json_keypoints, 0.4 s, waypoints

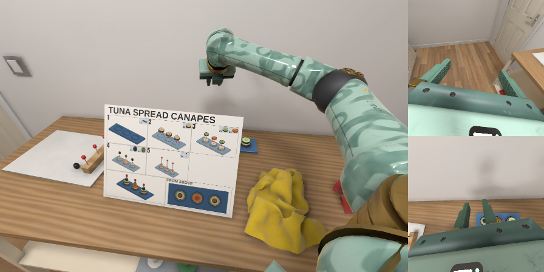R 623 -499 274, 56 -40 -73, -57 -82 0, 28. L 281 573 324, 82 39 -43, 37 -92 -12, 110. Base. Head -38 38. Camera 122 -54 542, 62 -49 -61, -62 -78 0
{"right": {"points": [555.8, -451.2, 360.7, 637.1, -478.9, 273.5, 609.5, -518.5, 273.7]}, "left": {"points": [182.8, 526.4, 375.4, 304.9, 512.9, 316.0, 256.7, 632.5, 332.0]}, "base": [0.0, 0.0, 0.000], "head": [-0.671, 0.660]}

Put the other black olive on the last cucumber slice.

{"right": {"points": [600.1, -424.4, 359.9, 679.6, -457.5, 273.0, 649.7, -495.3, 273.4]}, "left": {"points": [182.7, 526.6, 375.4, 304.9, 513.0, 316.1, 256.8, 632.7, 332.0]}, "base": [0.2, 0.3, 0.000]}
